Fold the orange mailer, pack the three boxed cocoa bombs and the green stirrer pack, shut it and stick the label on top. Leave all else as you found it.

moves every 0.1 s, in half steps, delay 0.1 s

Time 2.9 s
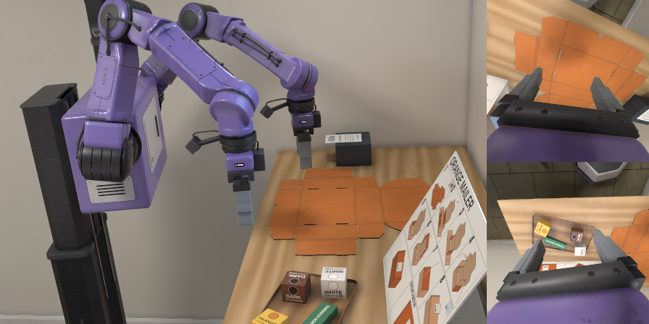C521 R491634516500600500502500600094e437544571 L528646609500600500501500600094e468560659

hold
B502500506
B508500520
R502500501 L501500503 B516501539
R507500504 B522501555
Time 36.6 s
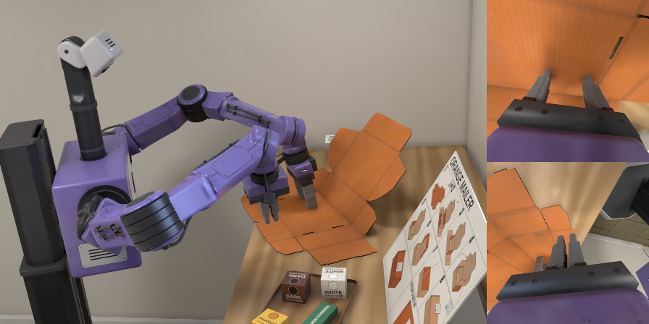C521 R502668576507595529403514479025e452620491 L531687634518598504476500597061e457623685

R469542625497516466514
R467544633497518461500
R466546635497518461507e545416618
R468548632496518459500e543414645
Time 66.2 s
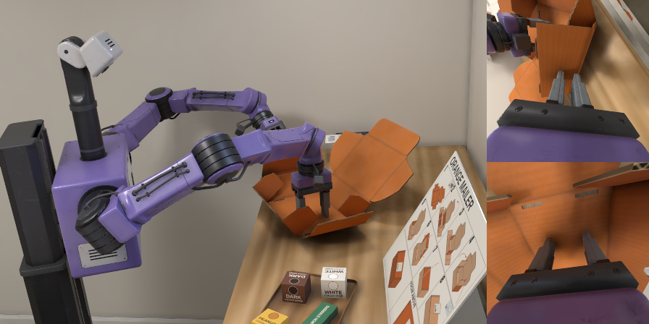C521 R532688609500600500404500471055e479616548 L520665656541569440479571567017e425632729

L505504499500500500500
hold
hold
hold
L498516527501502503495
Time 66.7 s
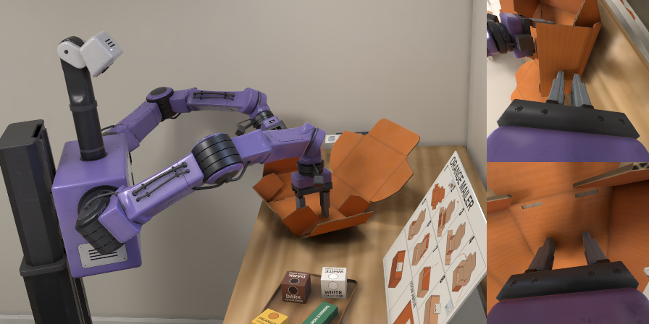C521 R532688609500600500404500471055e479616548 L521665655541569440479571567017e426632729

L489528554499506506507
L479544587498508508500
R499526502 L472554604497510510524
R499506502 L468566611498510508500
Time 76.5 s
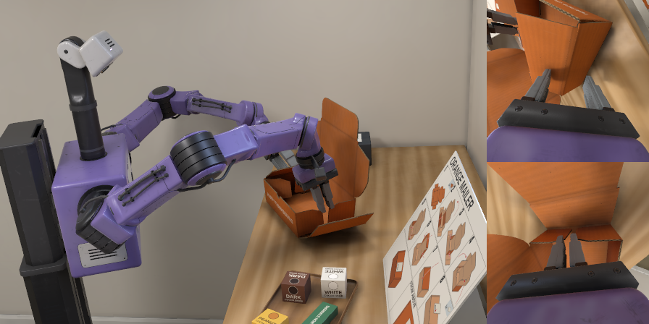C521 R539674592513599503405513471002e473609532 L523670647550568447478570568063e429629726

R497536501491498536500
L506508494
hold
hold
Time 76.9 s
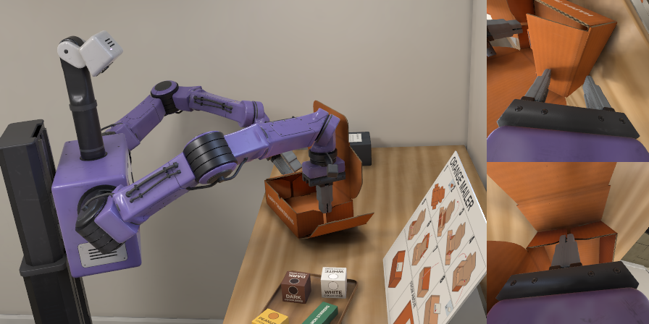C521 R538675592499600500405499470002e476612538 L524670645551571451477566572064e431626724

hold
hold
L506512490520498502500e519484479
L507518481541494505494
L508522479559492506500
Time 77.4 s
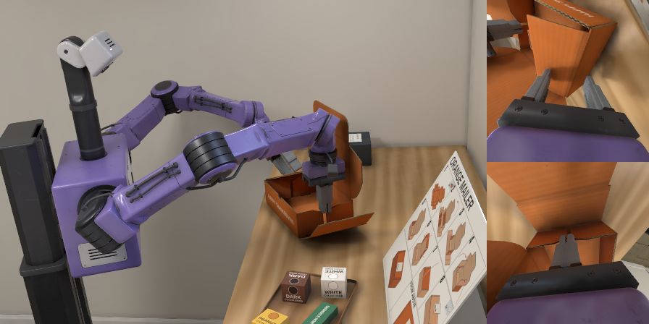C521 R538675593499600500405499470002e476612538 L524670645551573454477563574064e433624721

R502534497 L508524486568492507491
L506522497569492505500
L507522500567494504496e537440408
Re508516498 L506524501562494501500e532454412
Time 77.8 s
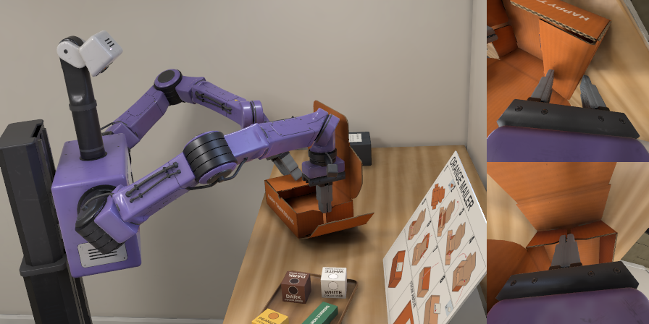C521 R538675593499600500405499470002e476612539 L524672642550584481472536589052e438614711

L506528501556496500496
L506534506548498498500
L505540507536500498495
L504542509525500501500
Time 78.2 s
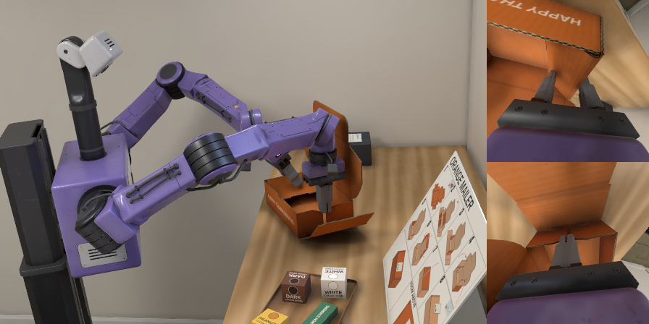C521 R538675593499600500405499470002e476613538 L524675642551585511469506595045e443607697

L503546511519500504494
L503540511
L503538511507500504491
L505526512
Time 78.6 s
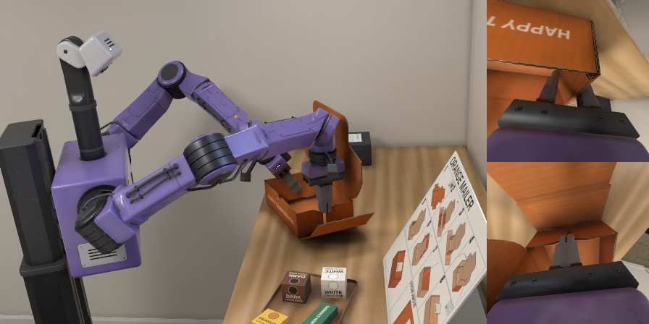C521 R538674593499600500405499470002e476613538 L523681645551583522470494595031e445606692

L503520511502498504490
L503508511501498503493
L502502508501498503490e498504511
L504500509502500501487
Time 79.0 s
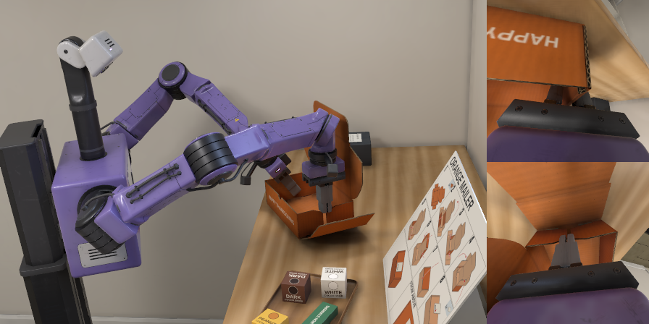C521 R538675593499600500405499470003e476613538 L523683646550583522470493595022e445606693

hold
hold
hold
R501534498
hold
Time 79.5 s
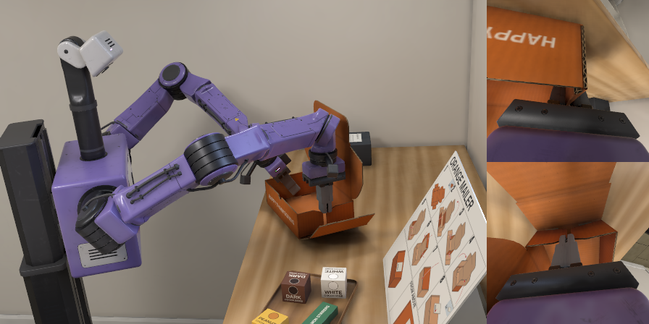C521 R538675592499600500405499470002e476613538 L523682646551583521470494595014e445607694

hold
L504514505503498502508
L504524505
L504532505
L505538503502500501506
R501534498 L504542505
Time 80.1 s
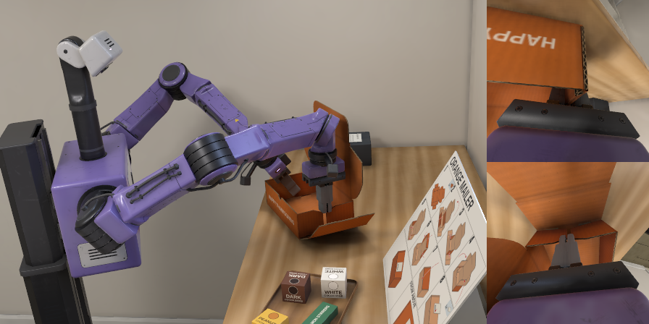C521 R538675593499600500405499470003e477613538 L523684646551583522469493595016e445607694

L506544506
L506542506
hold
hold
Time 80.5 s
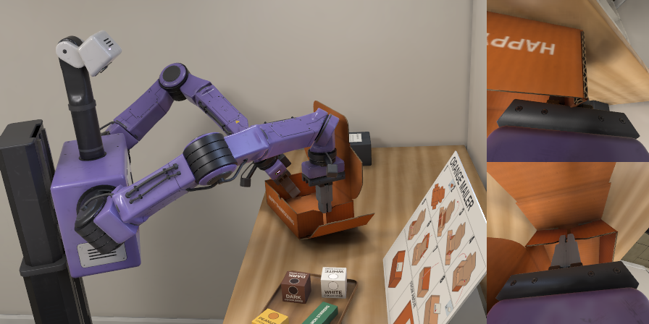C521 R538674593500600500405500470003e477613538 L522685646549584521469495595015e446608694

hold
hold
hold
L508540507
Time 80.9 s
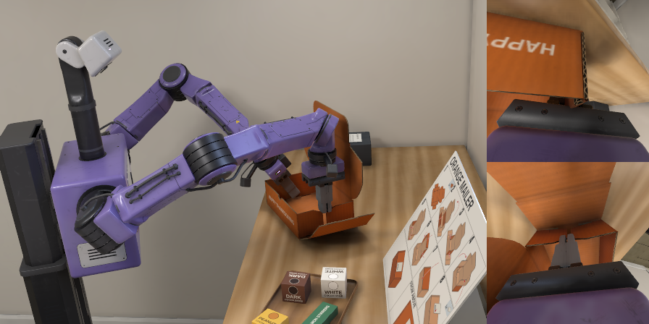C521 R538674593500600500405500470003e477613538 L522685646549585521469495595015e446608694

L508542507
L509544505
hold
hold
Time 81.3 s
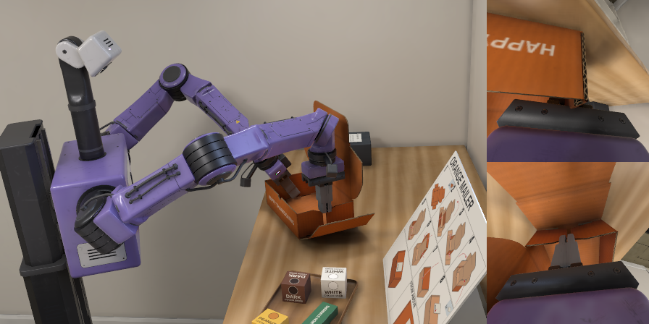C521 R538674593500600500405500470003e477613538 L522685646549585520469495595015e446608694

hold
L509526505
L509510505506500497490e500498496
L509500505e499496497
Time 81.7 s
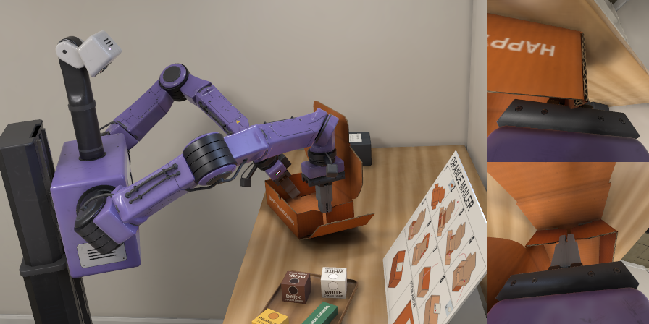C521 R538674593500600500405500470003e477613538 L522685646549585520469495595015e446608694

L509492505
L509490505
hold
hold
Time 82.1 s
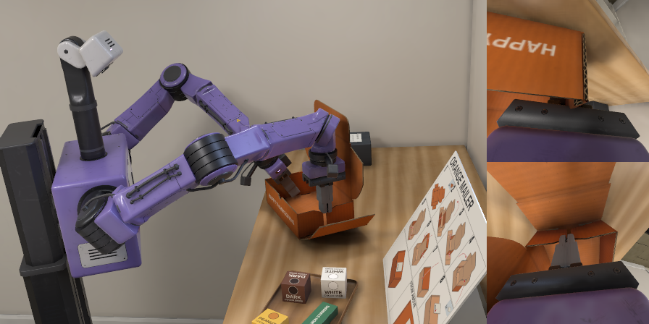C521 R538675592499600500405499470002e476613538 L522684646548585521469495595014e445607694

L508502507
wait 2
L508508507507502495508
R500534500 L508514507
L508520507
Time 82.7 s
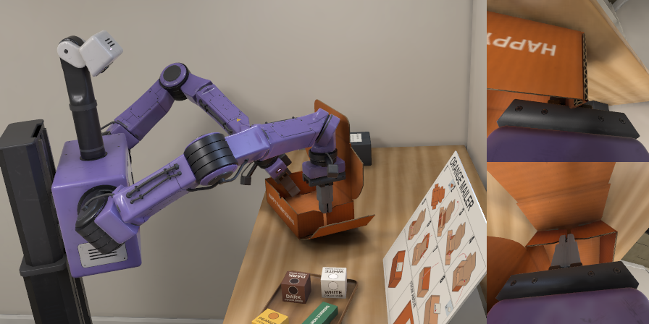C521 R538675592499600500405499470003e476612538 L523684646549584521469494595016e445607694

L507524504
L507532504
L507538504
L506540506
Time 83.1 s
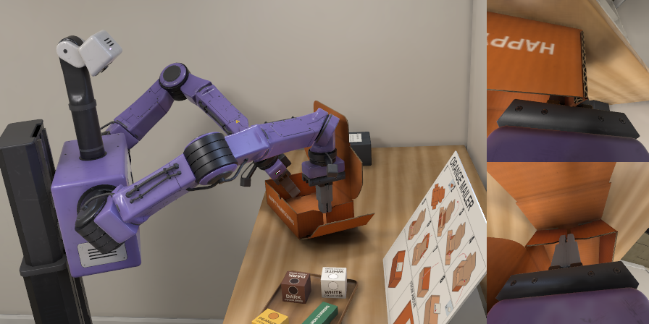C521 R538674593500600500405500470003e477613538 L523685646550584521470494595015e446607694

hold
hold
hold
L510534506507500492500
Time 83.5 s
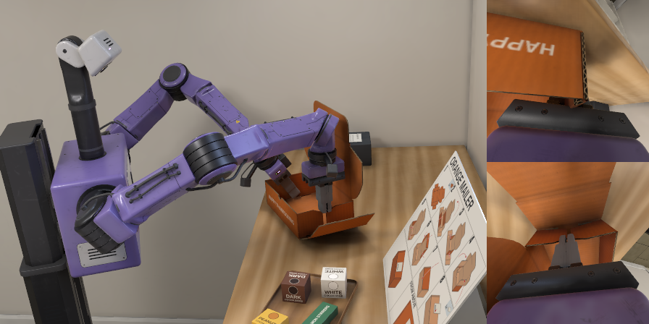C521 R538674593500600500405500470003e477613538 L522685646549585521470495595015e446608694

L512532507510500487500
L515532506510500483500
L517530507512500479500e506502485
L518528508513500478500e506502485
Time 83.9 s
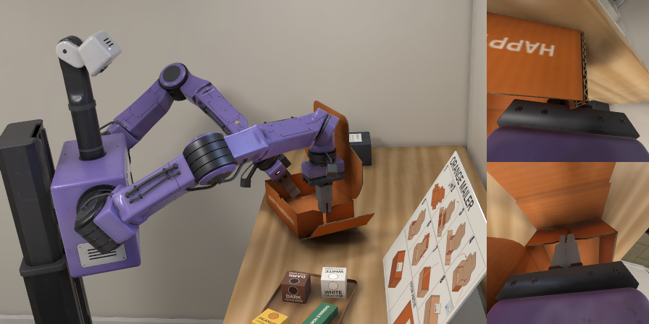C521 R538674593500600500405500470003e477613538 L523685646551583521470495595015e445607693

L518528508514498476500
hold
hold
L512534507511498485500
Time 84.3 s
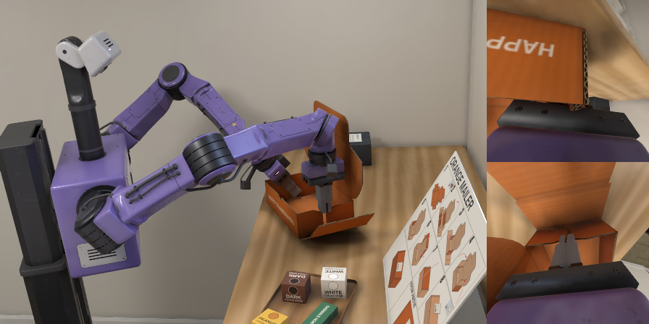C521 R538674593500600500405500470003e477613538 L524684647556580522469495595016e445607693

hold
hold
hold
L508528507507498495500
L504520505505498503500
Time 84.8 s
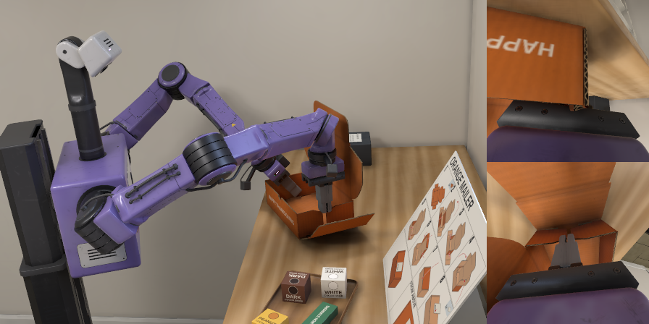C521 R538674593500600500405500470003e477613538 L524684647557579522469495595015e445607693

L500514504502500513500
L498508503502500517490
L499506502501500514500
L501506503501500510500
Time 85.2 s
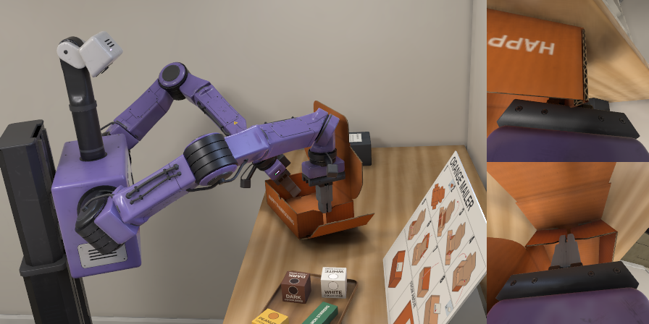C521 R538675593499600500405499470003e476613538 L523684646551583522470494595016e445607693

hold
hold
hold
hold
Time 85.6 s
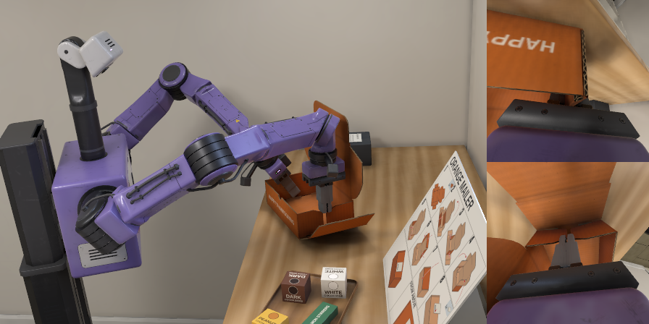C521 R538675593499600500405499470003e476613538 L523684646550584520470495595014e445607694

L504510505506500501500
L506516506508500498500
L508520507508500493500
L512524507510500490500
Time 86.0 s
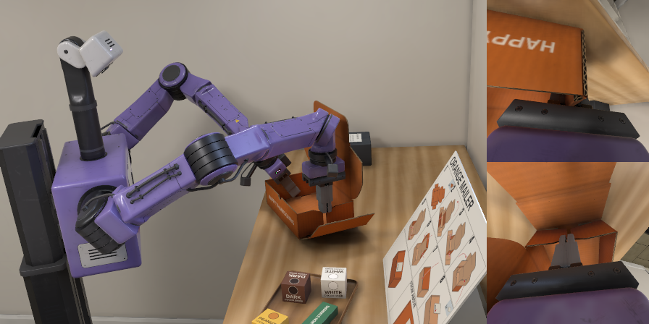C521 R538675593499600500405499470003e476613538 L523684646550584520470495595014e445607694

L514528508512498484500e508502486
L514532508513498482505
L513534510512498484500
L513536510512498486500
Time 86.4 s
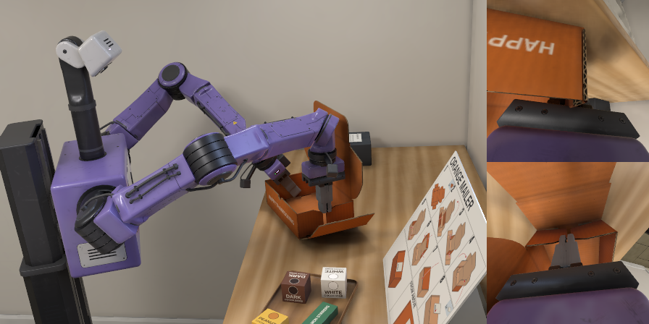C521 R538674593500600500405500470003e477613538 L523684646555581521470496595015e445607694

L511538509
hold
hold
hold
R496492484499500506509 L507530508508496498500
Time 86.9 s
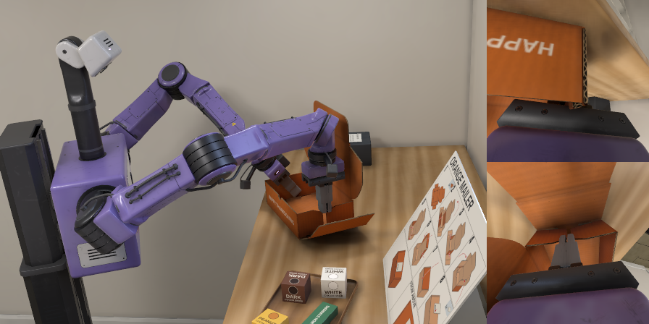C521 R538674593500600500405500470003e477613538 L524684646556580521470496595014e445607694

R490454469499504509500 L505522507507498504490
R489438455506526517500 L501518505505498512500
R492440454514552527500 L499512506504496516500
R498458455524574535500 L497510505504496516500
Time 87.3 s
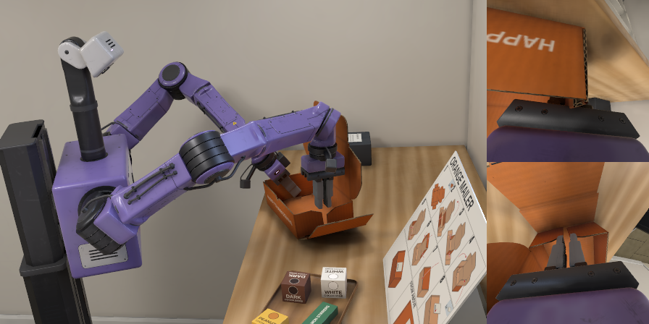C521 R536666587492600504402493481012e474609535 L523684646553582520471496595014e444607694

R504472454526584538500e505514464 L499508506
R508478451528588539500 L500506504
R508480451527588541500 L500508504
R509480452527586541500 L501512505506498501500
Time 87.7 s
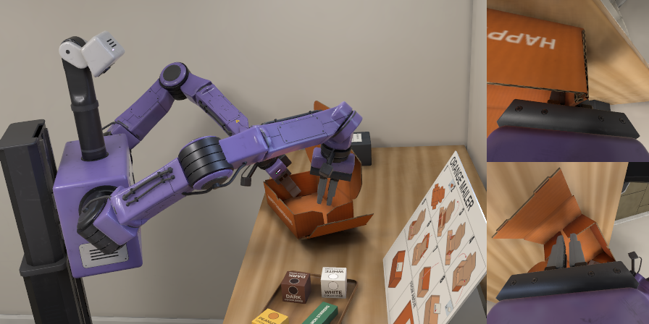C521 R537662580479595523406474521012e474611530 L523684646551584520470495595014e444607694

R511482453527586541500 L503518506507498500500
R514480452528586539500 L506522506509498496500
R516482452528588539500 L508526507510498490500
R521486452528588539500 L509530508512498486500
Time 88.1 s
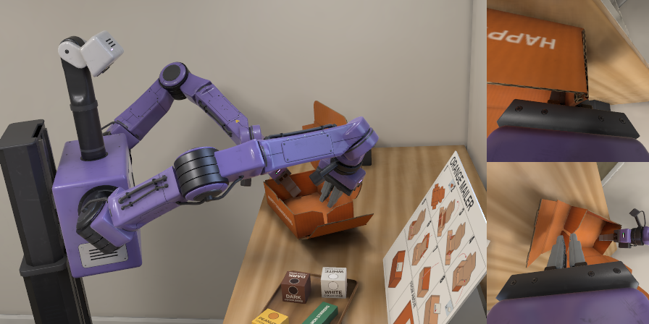C521 R538658571478582552440446559012e471613518 L523684646551584520470496595014e445607694

R528496447526584538504 L511534509513498482504
R540520426521562528500 L511536509513496482500
R556548408513538517507
R566582397507516508500 L509538508511496488500
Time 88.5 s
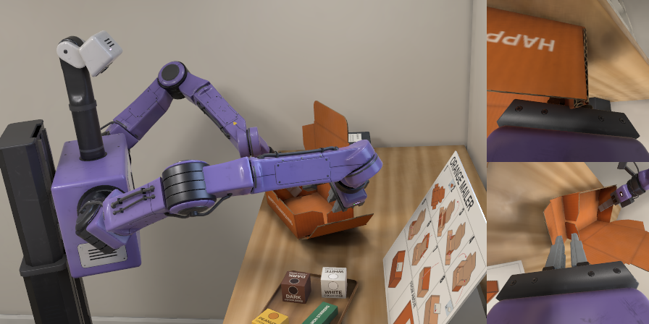C521 R543659560489571569476430568023e468617509 L524684647555581521470496595015e444606693

R567604412502504504525 L508538507
R547614467 L505536507510496494500
R520606530498500499510 L503532506507496500490
R494558589499502497500 L501530505507496504500
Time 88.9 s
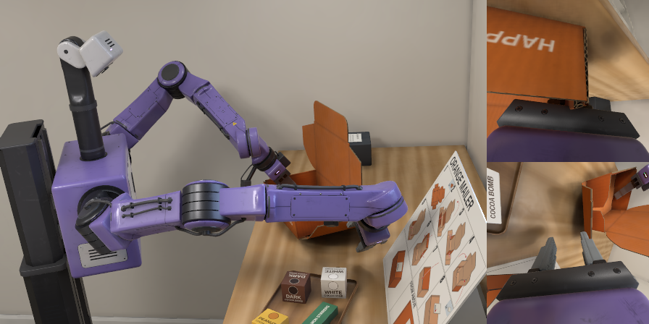C521 R551676551489570571479429567058e475628512 L524684647556580521470496595014e444606693

R478502617500506496503e476460486 L500526504506496506500e512510491
R474464617504506493500 L500526504508498507500e513510489
R476456604507508492500
R479466596509510492500
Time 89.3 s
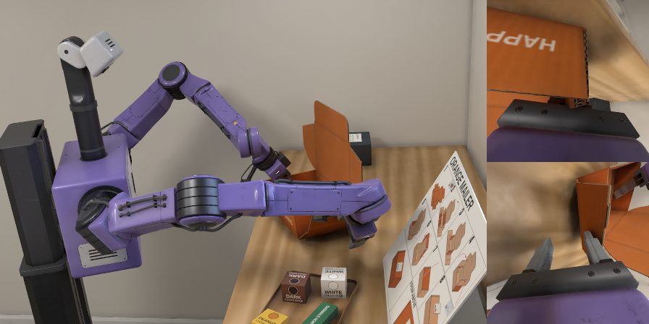C521 R547675567493569572479429567061e472623511 L524684647554582521470496595014e444606694

R481472588511512493500 L502524504
R480484583511512493500
R481492581509512492500
R482502571503512490500
